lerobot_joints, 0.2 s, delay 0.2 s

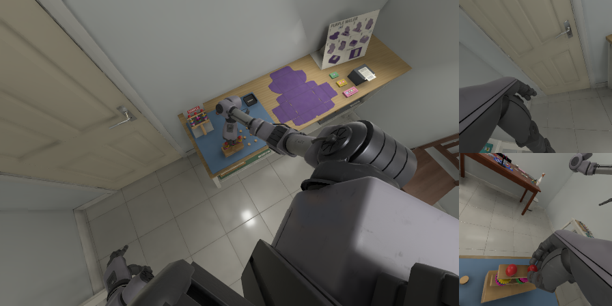R joints 13 22 65 51 -101 -125, 361 -375 984, 0 -1 -100, -44 90 -1, 9, tips 15 35 123, 22 60 124, 5 59 125, -11 40 63, -27 38 57. L joints -14 6 128 4 -77 4, 390 290 1165, 0 0 -100, -100 0 0, 96, tips 15 12 123, 26 -105 124, 5 -106 125, -16 -106 122, -40 -102 103. Torso joints 776. Base. Camera 187 -45 1861, 16 -27 -95, -86 -51 0
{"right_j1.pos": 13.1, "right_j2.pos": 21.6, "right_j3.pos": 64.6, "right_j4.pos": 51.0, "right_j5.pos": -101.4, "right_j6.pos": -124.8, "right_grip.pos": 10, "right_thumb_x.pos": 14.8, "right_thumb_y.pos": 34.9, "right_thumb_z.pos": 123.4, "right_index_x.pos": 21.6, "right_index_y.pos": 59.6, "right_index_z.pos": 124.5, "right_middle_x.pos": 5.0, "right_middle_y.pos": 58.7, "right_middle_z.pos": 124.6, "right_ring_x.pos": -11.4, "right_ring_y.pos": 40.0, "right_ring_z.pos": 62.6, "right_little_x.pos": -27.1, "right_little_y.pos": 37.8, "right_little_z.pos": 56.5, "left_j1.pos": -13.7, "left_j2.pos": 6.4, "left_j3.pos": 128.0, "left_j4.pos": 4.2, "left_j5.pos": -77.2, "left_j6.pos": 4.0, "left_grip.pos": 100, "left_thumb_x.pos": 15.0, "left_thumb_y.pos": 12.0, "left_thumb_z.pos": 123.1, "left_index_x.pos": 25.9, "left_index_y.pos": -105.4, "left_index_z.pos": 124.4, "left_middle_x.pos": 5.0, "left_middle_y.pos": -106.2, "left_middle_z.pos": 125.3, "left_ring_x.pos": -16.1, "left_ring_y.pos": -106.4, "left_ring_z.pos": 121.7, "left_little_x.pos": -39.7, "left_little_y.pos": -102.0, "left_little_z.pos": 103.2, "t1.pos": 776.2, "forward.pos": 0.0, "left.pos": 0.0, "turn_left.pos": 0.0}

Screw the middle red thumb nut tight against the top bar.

{"right_j1.pos": -5.7, "right_j2.pos": 29.8, "right_j3.pos": 84.3, "right_j4.pos": 66.9, "right_j5.pos": -68.1, "right_j6.pos": -78.2, "right_grip.pos": 0, "right_thumb_x.pos": 16.9, "right_thumb_y.pos": 50.6, "right_thumb_z.pos": 117.5, "right_index_x.pos": 20.6, "right_index_y.pos": 51.5, "right_index_z.pos": 121.6, "right_middle_x.pos": 5.0, "right_middle_y.pos": 49.4, "right_middle_z.pos": 120.9, "right_ring_x.pos": -11.4, "right_ring_y.pos": 40.1, "right_ring_z.pos": 58.5, "right_little_x.pos": -27.2, "right_little_y.pos": 37.8, "right_little_z.pos": 53.5, "left_j1.pos": -13.7, "left_j2.pos": 6.3, "left_j3.pos": 128.0, "left_j4.pos": 4.1, "left_j5.pos": -77.1, "left_j6.pos": 4.0, "left_grip.pos": 100, "left_thumb_x.pos": 15.0, "left_thumb_y.pos": 11.9, "left_thumb_z.pos": 123.1, "left_index_x.pos": 25.9, "left_index_y.pos": -105.4, "left_index_z.pos": 124.4, "left_middle_x.pos": 5.0, "left_middle_y.pos": -106.2, "left_middle_z.pos": 125.3, "left_ring_x.pos": -16.1, "left_ring_y.pos": -106.4, "left_ring_z.pos": 121.7, "left_little_x.pos": -39.7, "left_little_y.pos": -102.0, "left_little_z.pos": 103.2, "t1.pos": 776.2, "forward.pos": 0.0, "left.pos": 0.1, "turn_left.pos": 0.0}
